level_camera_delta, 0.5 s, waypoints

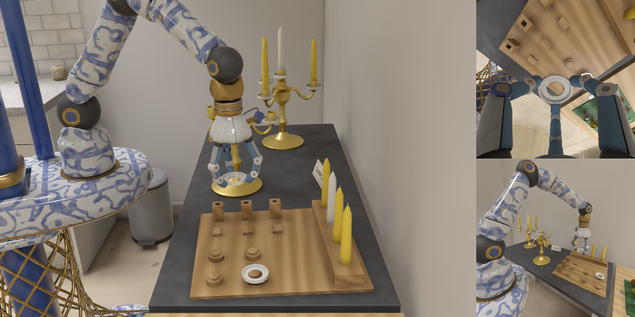R -34 457 952, 2 100 -2, 26 -2 -97, 50, tips 0 -33 146, 28 17 146, -29 16 146. Base. Camera 653, -2 40 92, 100 6 0

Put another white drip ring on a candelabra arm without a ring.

R416436657498444502485t500511497i486493495m514492495 B500500500
